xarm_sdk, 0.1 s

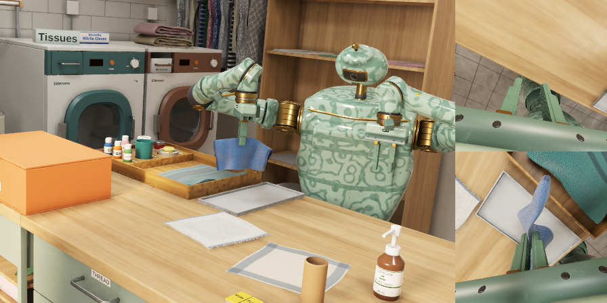R 403 -318 183, 1 -1 -100, -88 -47 0, 5. L 433 106 173, 1 1 -100, -19 -98 -1, 30. Base. Camera 2073 134 545, -93 -28 -22, -30 95 8
right.set_servo_cartesian([402.9, -317.9, 183.4, -179.9, -0.5, -61.9])
right.set_gripper_position(37)
left.set_servo_cartesian([433.1, 106.4, 173.0, -179.3, -0.2, -10.7])
left.set_gripper_position(235)
base.move(0.0, 0.0, 0.0)

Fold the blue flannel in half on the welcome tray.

right.set_servo_cartesian([411.9, -282.7, 180.9, -179.3, -0.1, -52.4])
right.set_gripper_position(36)
left.set_servo_cartesian([433.1, 106.8, 172.9, -179.4, -0.2, -10.7])
base.move(0.1, 0.2, 0.0)
